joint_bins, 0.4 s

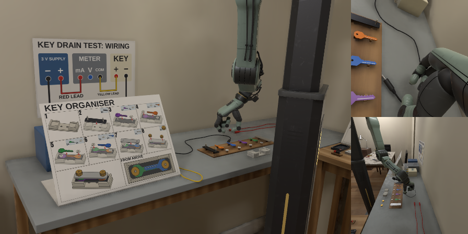R joints 81 15 68 30 -93 -111, 234 -402 836, -8 -5 -100, 87 48 -10, 14, tips 23 33 129, 23 79 131, 8 52 89, -13 49 79. Torso joints 828. Base. Camera -212 1064 1265, 43 -87 -23, -89 -45 3

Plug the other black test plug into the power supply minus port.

132 116 134 125 132 124 30 128 128 128 128 128 128 128 128 128 128 128 128 128 128 128 128
